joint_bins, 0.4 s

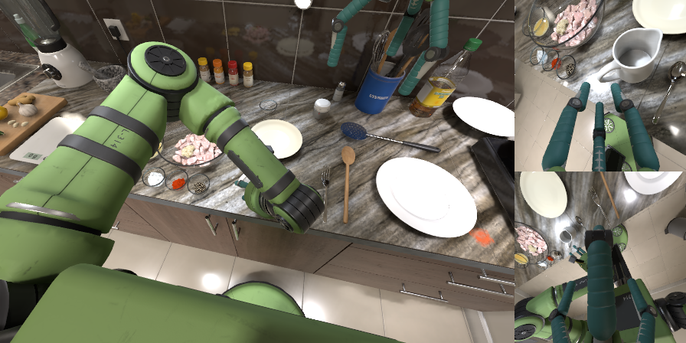R joints 142 21 -113 83 -43 97 -125, 430 -88 1278, 0 0 -100, 0 -100 0, 102. L joints 97 4 -117 123 72 -108 -13, 383 99 967, 48 53 -70, 73 -68 -1, 37. Torso joints 770. Camera 121 15 1428, 57 12 -81, 20 -98 0

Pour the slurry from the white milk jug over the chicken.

128 128 128 129 128 127 128 255 136 130 97 120 118 159 127 93 129
